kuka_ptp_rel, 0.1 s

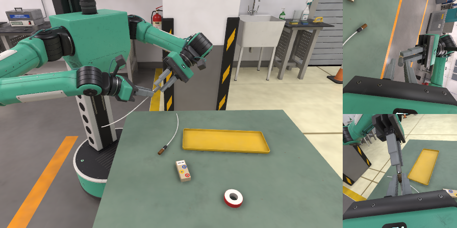R joints 80 62 -79 111 -60 35 -38, 600 -155 1016, 31 85 -43, 94 -35 -1, 10. L joints 75 12 -59 75 -70 79 -155, 616 -110 1031, -29 -76 -58, -41 -45 79, 22. Torso joints 557. Camera 1102 -624 1366, -54 64 -55, 77 64 -1

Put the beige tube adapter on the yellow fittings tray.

R: GRIP(0.0)
L: PTP_REL {A1 0.20, A2 -0.03, A3 -0.14, A4 -0.06, A5 -0.06, A6 -0.03, A7 0.76}
L: GRIP(26.9)
